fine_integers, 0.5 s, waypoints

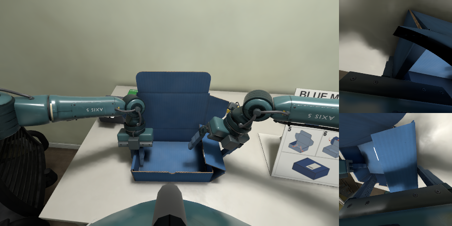R 388 -123 99, 0 42 -91, 1 -91 -42, 110. L 390 111 24, -38 0 -93, 0 -100 0, 14. Base. Head 0 44. Camera 109 0 532, 72 0 -69, 0 -100 0
38843,-12296,9892,-27115,-78,-4,11000,39034,11066,2437,30799,8,-5997,1380,0,0,0,5,7692

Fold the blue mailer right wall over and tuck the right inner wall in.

38889,-10236,11049,-25884,-71,47,10997,38691,11194,1488,30652,76,-6812,1351,-1,-9,-3,3,7685
